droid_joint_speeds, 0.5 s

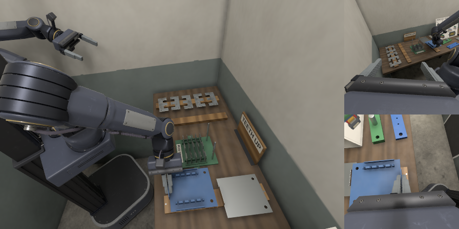R joints 91 27 49 120 93 -63 141, 186 -558 940, -33 -43 -84, -81 59 1, 3. L joints -14 -39 7 140 39 37 109, 262 60 1241, 53 -73 -43, -84 -52 -14, 110. Torso joints 582. Base. Camera 95 -754 1508, 42 57 -70, 75 -66 -8

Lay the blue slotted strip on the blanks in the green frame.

[-0.44, -0.11, 0.28, -0.16, 0.47, -0.51, 0.03, 1.00, 0.00, 0.00, 0.00, 0.00, 0.00, 0.00, 0.00, 0.00, 0.001, 0.000, 0.000, 0.000]
